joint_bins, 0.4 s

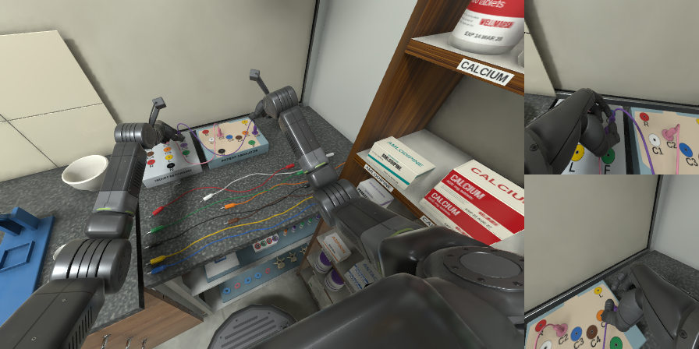R joints 47 15 -12 78 10 -68 71, 701 -249 129, 50 46 -73, 68 -73 0, 10, tips 18 29 107, 18 64 107, 6 43 74, -10 40 66, -21 39 59. L joints 55 -1 -22 55 17 -52 57, 726 23 86, 27 -63 -73, -92 -39 0, 2, tips 18 -35 106, 18 -58 107, 7 -45 64, -10 -42 56, -22 -42 51. Torso joints 347. Base. Camera 72 -30 537, 62 -25 -75, -37 -93 0

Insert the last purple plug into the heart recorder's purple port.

128 128 128 128 128 128 128 25 128 128 128 128 128 128 128 128 128 128 128 128 128 128 128 121 128 125 129 120 142 128 0 128 128 128 128 128 128 128 128 128 128 128 128 128 128 128 128 128 128 128
